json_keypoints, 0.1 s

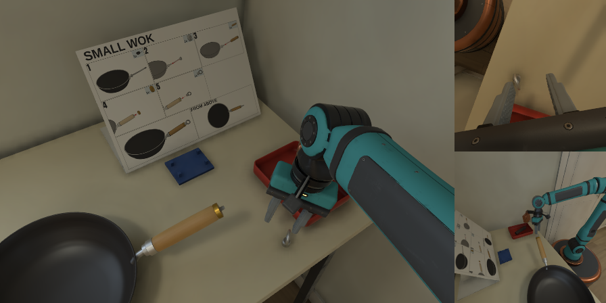R 510 -40 93, 0 23 -97, 66 73 17, 46. Camera 247 205 657, 61 -28 -74, -39 -92 3
{"arm": {"points": [510.3, -67.1, 210.2, 488.3, -63.7, 87.8, 531.9, -15.7, 99.0]}}

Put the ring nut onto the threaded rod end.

{"arm": {"points": [502.1, -58.4, 193.7, 481.7, -80.7, 73.0, 523.0, -29.5, 74.4]}}
